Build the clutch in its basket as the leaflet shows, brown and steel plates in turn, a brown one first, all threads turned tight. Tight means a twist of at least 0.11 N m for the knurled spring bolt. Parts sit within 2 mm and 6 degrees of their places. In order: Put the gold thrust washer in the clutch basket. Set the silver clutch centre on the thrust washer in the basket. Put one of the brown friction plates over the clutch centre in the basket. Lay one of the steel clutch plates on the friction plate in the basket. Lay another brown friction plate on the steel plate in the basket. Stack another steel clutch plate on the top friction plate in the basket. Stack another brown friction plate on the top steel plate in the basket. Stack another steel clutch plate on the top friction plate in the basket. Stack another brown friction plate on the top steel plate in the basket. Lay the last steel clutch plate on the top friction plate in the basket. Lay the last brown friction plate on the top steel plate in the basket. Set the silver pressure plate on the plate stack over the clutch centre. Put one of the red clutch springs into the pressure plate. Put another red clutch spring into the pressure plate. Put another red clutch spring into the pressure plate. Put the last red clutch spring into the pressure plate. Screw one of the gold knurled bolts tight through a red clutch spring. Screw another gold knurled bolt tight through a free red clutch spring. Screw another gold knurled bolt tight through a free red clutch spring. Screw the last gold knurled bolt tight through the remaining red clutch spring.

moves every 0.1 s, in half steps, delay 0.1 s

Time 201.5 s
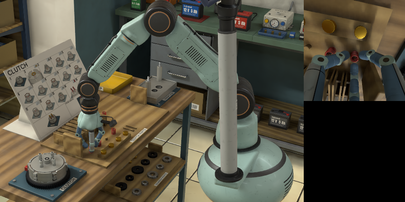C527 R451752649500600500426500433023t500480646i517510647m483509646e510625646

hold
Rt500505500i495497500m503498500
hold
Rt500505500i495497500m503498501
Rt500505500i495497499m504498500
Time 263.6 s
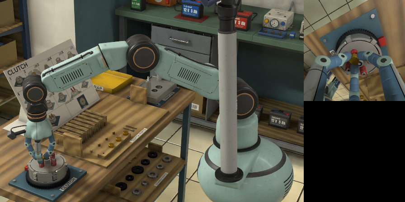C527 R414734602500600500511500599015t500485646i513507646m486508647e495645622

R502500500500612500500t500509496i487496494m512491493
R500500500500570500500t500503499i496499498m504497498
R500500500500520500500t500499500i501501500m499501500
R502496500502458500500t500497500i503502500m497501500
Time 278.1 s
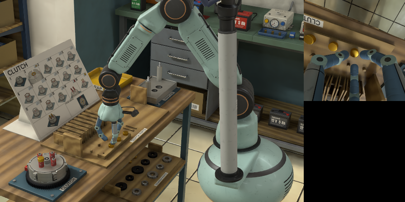C527 R469746654500600500437500422027t500479647i519511646m481511646e522614648

R500530498
R498526500
R500516500
R500504500
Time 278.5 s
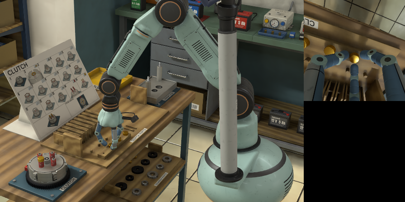C527 R469751654500600500437501422027t500479646i518511646m481511646e519617648

Rt500504500i497498500m504498500
hold
Rt500505500
Rt500505500i497498500m499500500
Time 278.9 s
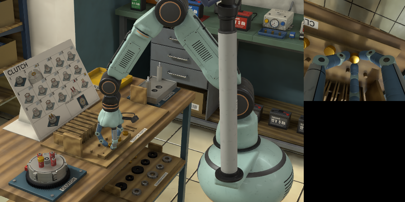C527 R469751654500600501437501422021t500482646i516509646m483510647e519617648

Rt500505500i497498500m499500500
Rt500501500i499500500m501499500
Rt500504497i494496497m507496497
Rt500509495i488493493m513492493
Rt500512493i485491490m516491491
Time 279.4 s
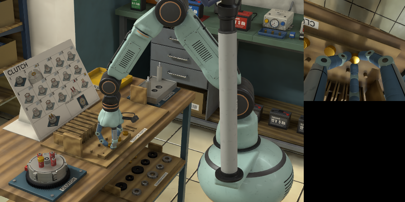C527 R469751654500600501437501422017t500485646i515509646m485508646e519617648

Rt500512494i485491491
Rm514493493
Rt500511495i486492493
hold
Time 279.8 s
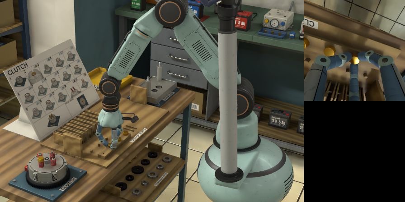C527 R469751654500600500437501422015t500486645i514508645m486508645e519617648

R500498500
R498488500
R496474498500496500500
R489460489500478500500
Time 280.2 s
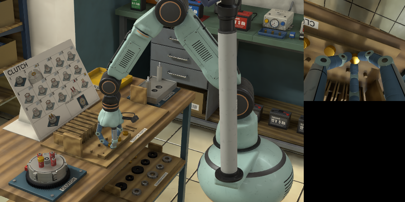C527 R469749654500600500438501422015t500485646i514508646m486508646e521615648

R477454480500460500500i486491492
R460446467500446500500
R445444454500436500500
R432448443500434500500
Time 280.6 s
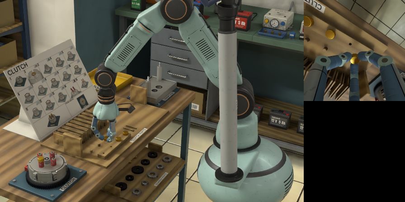C527 R462738648500600501466500406015t500486646i514508646m486508646e523613644

R426454439500438500500
R424460437500440500500
R424466437500440500500
R422470437500438500500
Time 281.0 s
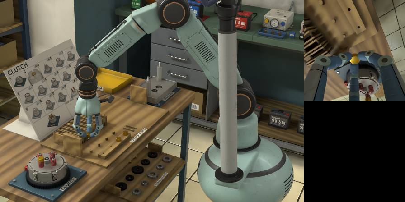C527 R446729635500600501513501401015t500486646i514508646m486508646e517617638

R420472434500432500500
R422478437498422500500
R428484441498412500500
R445494454500406500500
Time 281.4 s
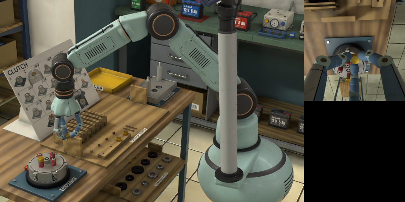C527 R429723621500600500564500423015t500486646i514508646m486508646e507627631

R462502469500406502500
R479508485500418502500
R490512493500436500500
R498518498500462500500
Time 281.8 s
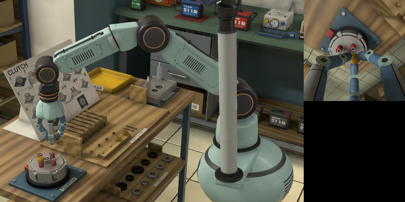C527 R422724615500600501597500477015t500486646i514508646m486508646e503633629

R500520500500486502500
R500514500500496502500
hold
hold
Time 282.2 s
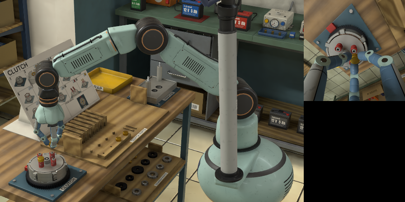C527 R422727615500600501599501489015t500486646i514508646m486508646e502633629

hold
R498506502498500500500
R498510504
R498514504
R498514502500500498500
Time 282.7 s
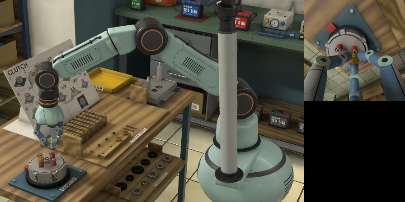C527 R421729615500600500599500489015t500486646i514508646m486508646e502634629

R498514500
R500510498i485490491
R502506496
R502504496
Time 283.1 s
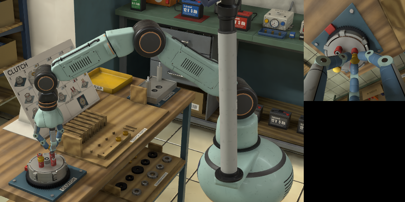C527 R421731615500600500599500489015t500486646i514508646m486508646e501635629

R500508500
R498512502
hold
hold
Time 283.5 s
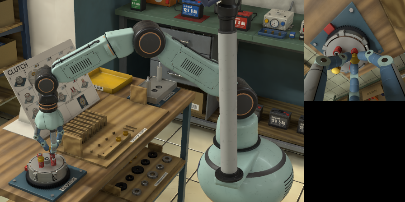C527 R421733615501600500599499489015t500486646i514508646m486508646e500636629

R500502500
hold
R500502500500508500500
R500502500500550500500
R500502500500594500500
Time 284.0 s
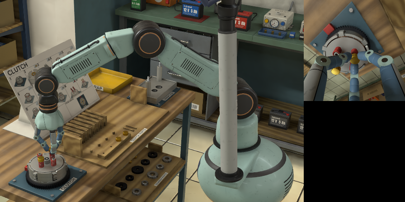C527 R421733615500600500598500482015t500486646i515507646m486508645e500636629

R500502500500614500500
R502502500500618500500
R502502498500618500500
R502502498500620500500t501511495i484492491m512492493
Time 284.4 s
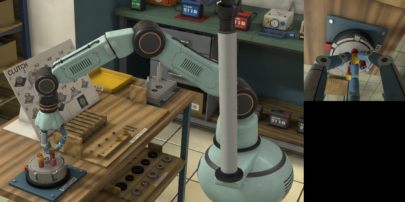C527 R421733615500600500553500415015t500485646i515507646m487508645e500636629

R502502498500620500500
R502502498500618500500
R500502498500620500500
R500502498498620500500
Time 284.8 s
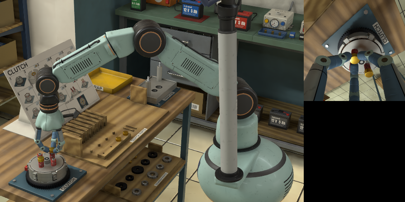C527 R422733615500600500468500405015t500485646i514507645m486508645e501635629

R500502498498622500500
R500502498500620498500
R500502498500618498500
R500504498500618500500
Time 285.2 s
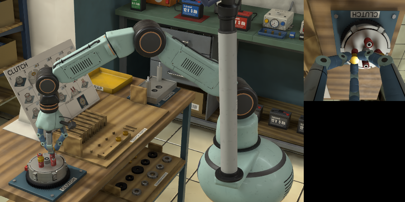C527 R422733615501600500406501466015t500485646i514507645m486508645e500636629

R500502498500620502500
R500502498500620500500
R500504500498620500500
R500502500500618500500
